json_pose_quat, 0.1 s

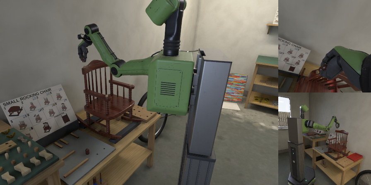R 645 -401 533, 0 0 -100, 81 -58 0, 13, tips 15 30 124, 24 57 125, 5 59 126, -10 43 56. Base. Camera 17 767 838, 18 -90 -39, -98 -21 3
{"arm": {"position": [0.645, -0.401, 0.533], "rotation": [0.001, 0.889, 0.458, 0.002], "gripper": 0.013, "thumb": [0.015, 0.030, 0.124], "index": [0.024, 0.057, 0.125], "middle": [0.005, 0.059, 0.126], "ring": [-0.010, 0.043, 0.056]}, "base": [0.000, 0.000, 0.000]}

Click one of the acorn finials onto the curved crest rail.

{"arm": {"position": [0.648, -0.401, 0.517], "rotation": [0.001, 0.891, 0.454, 0.002], "gripper": 0.001, "thumb": [0.016, 0.049, 0.118], "index": [0.022, 0.048, 0.121], "middle": [0.005, 0.047, 0.121], "ring": [-0.010, 0.042, 0.056]}}
